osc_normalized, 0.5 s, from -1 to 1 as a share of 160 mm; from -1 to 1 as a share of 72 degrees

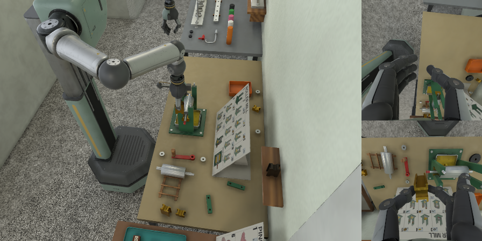R 528 -204 308, 0 -1 -100, -7 100 -1, 19, tips 0 -20 144, 23 84 143, 0 17 146, -23 77 145. L 391 366 324, 0 -1 -100, 100 0 0, 20, tips 0 20 145, 23 -18 147, 0 -18 147, -23 -18 147. Base. Camera 710 -1050 1277, -13 61 -78, 99 15 -5

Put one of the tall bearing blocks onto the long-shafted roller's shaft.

[0.088, 0.373, 0.054, -0.002, 0.000, -0.049, 0.94, 0.000, 0.000, 0.000, 0.000, 0.000, 0.000, 0.000, 0.000, 0.000, 0.000, 0.000, 0.000, 0.000, 0.003, -0.001, 0.000, 0.000, 0.000, 0.68, 0.000, 0.000, 0.000, 0.000, 0.000, 0.000, 0.000, 0.000, 0.000, 0.000, 0.000, 0.000, 0.000, 0.000, 0.000]
